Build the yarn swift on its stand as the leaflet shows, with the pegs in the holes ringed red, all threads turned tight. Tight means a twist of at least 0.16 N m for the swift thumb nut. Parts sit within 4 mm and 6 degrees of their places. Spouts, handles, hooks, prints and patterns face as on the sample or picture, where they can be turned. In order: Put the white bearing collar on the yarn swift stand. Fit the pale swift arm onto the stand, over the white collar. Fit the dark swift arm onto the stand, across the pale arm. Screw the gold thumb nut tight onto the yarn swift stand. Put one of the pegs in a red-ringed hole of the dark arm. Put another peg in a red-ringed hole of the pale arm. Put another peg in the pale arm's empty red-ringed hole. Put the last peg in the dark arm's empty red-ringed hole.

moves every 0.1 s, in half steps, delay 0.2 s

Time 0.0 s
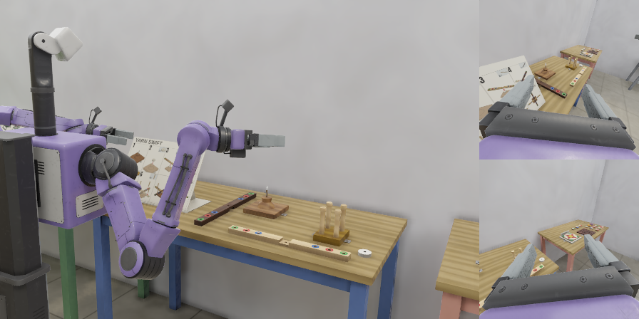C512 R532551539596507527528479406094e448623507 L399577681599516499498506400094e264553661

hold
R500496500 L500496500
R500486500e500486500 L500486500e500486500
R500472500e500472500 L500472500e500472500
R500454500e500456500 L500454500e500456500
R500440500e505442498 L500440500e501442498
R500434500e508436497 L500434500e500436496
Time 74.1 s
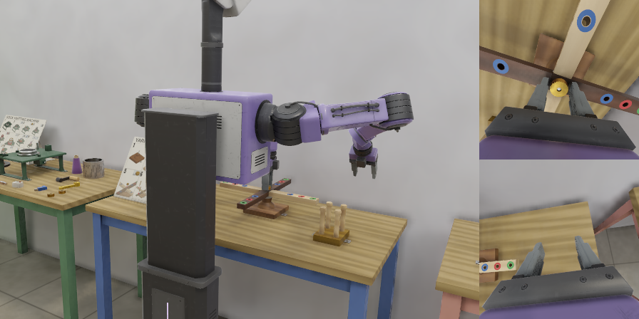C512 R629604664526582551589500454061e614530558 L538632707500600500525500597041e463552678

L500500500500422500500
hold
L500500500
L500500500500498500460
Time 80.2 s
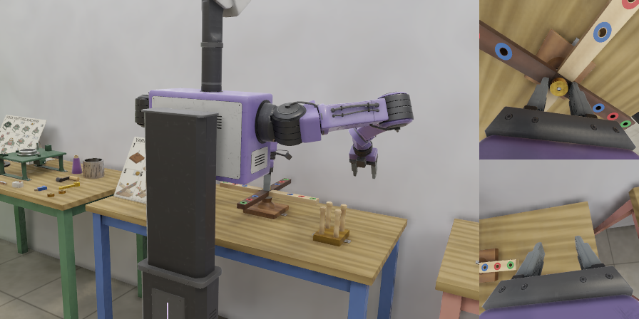C512 R629604664527582551589500454061e614530558 L538633707500600500501500400041e464548678

L500498500500356500500
L500498500500356500500
L498500499500354500500
L500500500500354500500
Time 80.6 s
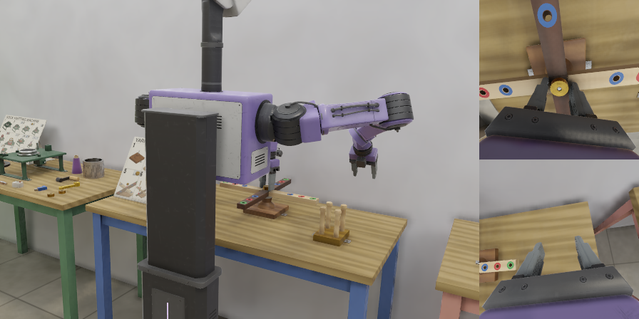C512 R629604664526582551589500454061e614530558 L538632707500600500574500433041e464549678

L500500500500354500500
L500500500499354502500
L498500499499354502500
L500500500500354500500
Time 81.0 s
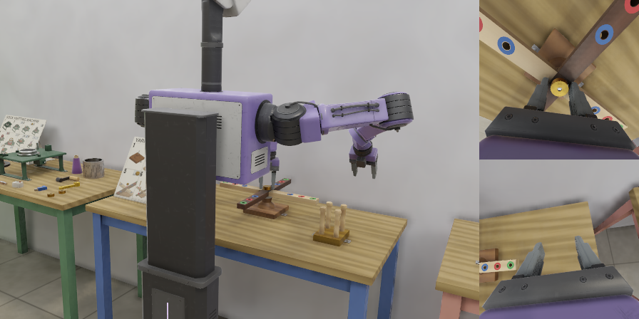C512 R629604664527582551589500454061e614530558 L538632707500600500600500508041e463550679

L500500500500354500500
L500500500500354500500
L500500500500354500500
L498500499499354502500
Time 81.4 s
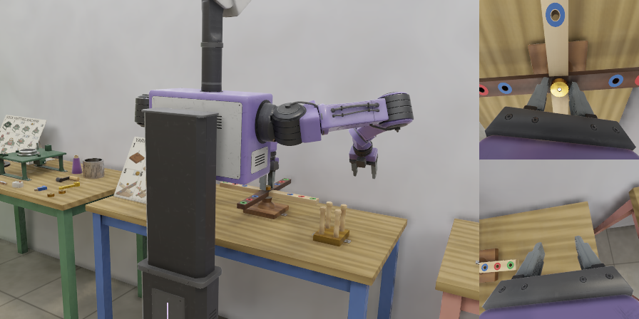C512 R629604664526582551589500454061e614530558 L538632707500600500562500579041e463552679

L500500500500362500500
L500500500500400500500
L500500500500444500500
hold
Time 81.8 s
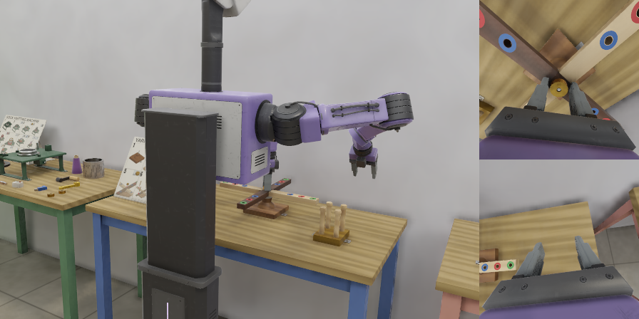C512 R629604664527582551589500454061e614530558 L538632707500600500485500599041e462553678

L500500500500494500460
hold
hold
hold
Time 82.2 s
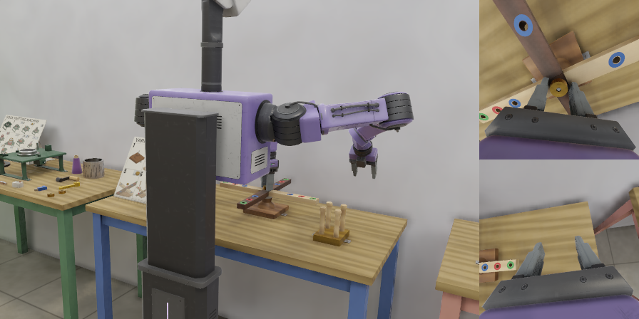C512 R629604664527582551589500454061e614530558 L538632707500600500461500592033e462554678

L500500500500508500500
L500500500500546500500
L500500500500590500500
L500500500500624500500
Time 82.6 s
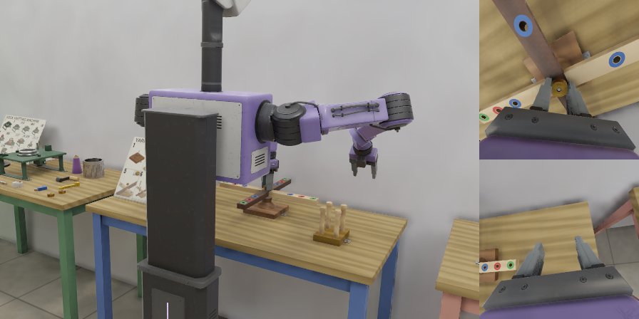C512 R629604664527582551589500454061e614530558 L538633707500600500463500593031e462554678

L500500500500640500500
L500500500500644500500
L498500499500646500500
L498500499500646500500
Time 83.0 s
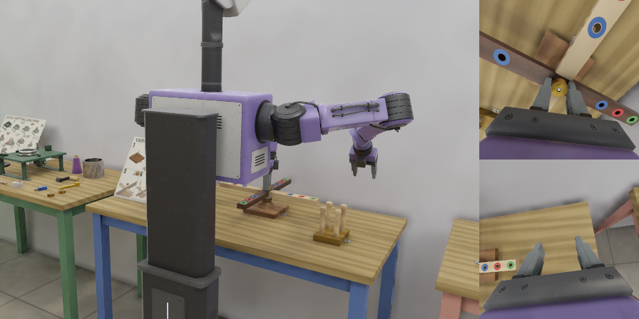C512 R629604664527582551589500454061e614530558 L538633707500600500529500596031e463552678

L498500499500646500500
L498500499500646500500
L499500497500646500500
L499500497500646500500
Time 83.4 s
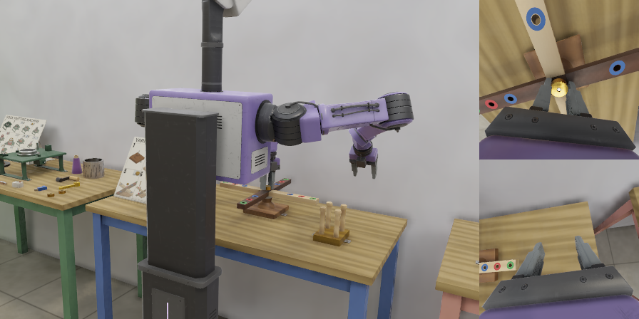C512 R629604665526582551589500454061e614530558 L538633707500600500590500544031e463551678

L499500497500646500500
L499500497500646500500
L496500499500646500500
L496500499498646499500
